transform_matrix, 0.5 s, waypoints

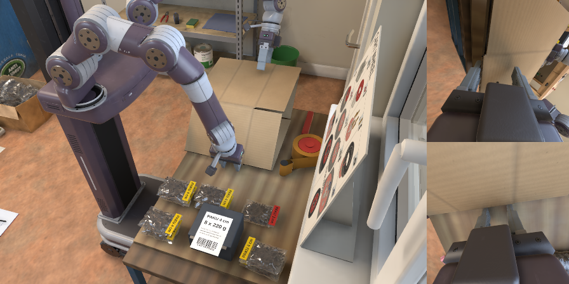R 463 -73 31, 0 33 -95, 100 0 0, 39. L 464 296 182, 0 -54 -84, -1 -84 54, 68. Base. Camera 743 -815 896, -30 66 -69, 93 36 -6
right matrix: 0.001 1.000 0.000 0.463 0.945 -0.001 0.326 -0.073 0.326 0.000 -0.945 0.031; gripper: 0.039
left matrix: 1.000 -0.007 -0.003 0.464 -0.007 -0.841 -0.540 0.296 0.001 0.540 -0.842 0.182; gripper: 0.068
base: 0.000 0.000 0.000

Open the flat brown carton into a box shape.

right matrix: -0.001 1.000 0.001 0.469 0.893 0.000 0.450 -0.028 0.450 0.001 -0.893 0.033
left matrix: 1.000 -0.001 -0.004 0.469 -0.004 -0.703 -0.711 0.288 -0.002 0.711 -0.703 0.211; gripper: 0.056
